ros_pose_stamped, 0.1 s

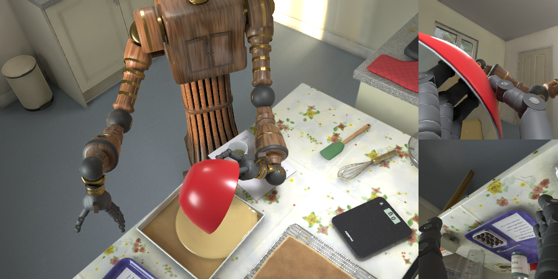R 703 -536 123, 31 -20 -93, 7 98 -18, 126, tips 0 -75 145, 23 74 147, 0 74 147, -23 74 147. L 650 -92 248, -10 -81 57, -99 15 4, 1, tips 0 8 142, 23 -34 147, 0 -11 144, -23 0 143. Camera 1486 -218 1301, -66 8 -75, 23 97 -10
right_pose: {position: {x: 0.7026, y: -0.5360, z: 0.1233}, orientation: {x: 0.020, y: 0.983, z: -0.096, w: 0.158}}
right_gripper: {position: 0.1261}
right_thumb: {thumb_x: 0.0000, thumb_y: -0.0753, thumb_z: 0.1451}
right_index: {index_x: 0.0230, index_y: 0.0736, index_z: 0.1467}
right_middle: {middle_x: 0.0000, middle_y: 0.0736, middle_z: 0.1467}
right_ring: {ring_x: -0.0230, ring_y: 0.0736, ring_z: 0.1467}
left_pose: {position: {x: 0.6503, y: -0.0919, z: 0.2478}, orientation: {x: 0.314, y: -0.339, z: 0.571, w: 0.679}}
left_gripper: {position: 0.0012}
left_thumb: {thumb_x: 0.0000, thumb_y: 0.0077, thumb_z: 0.1423}
left_index: {index_x: 0.0230, index_y: -0.0345, index_z: 0.1472}
left_middle: {middle_x: 0.0000, middle_y: -0.0112, middle_z: 0.1443}
left_ring: {ring_x: -0.0230, ring_y: 0.0001, ring_z: 0.1431}

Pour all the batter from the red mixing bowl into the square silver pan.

right_pose: {position: {x: 0.7022, y: -0.5356, z: 0.1238}, orientation: {x: 0.020, y: 0.983, z: -0.097, w: 0.158}}
left_pose: {position: {x: 0.6493, y: -0.0921, z: 0.2491}, orientation: {x: 0.309, y: -0.340, z: 0.573, w: 0.678}}
left_gripper: {position: 0.0000}
left_thumb: {thumb_x: 0.0000, thumb_y: -0.0138, thumb_z: 0.1287}
left_index: {index_x: 0.0230, index_y: -0.0218, index_z: 0.1453}
left_middle: {middle_x: 0.0000, middle_y: -0.0009, middle_z: 0.1395}
left_ring: {ring_x: -0.0230, ring_y: 0.0077, ring_z: 0.1395}
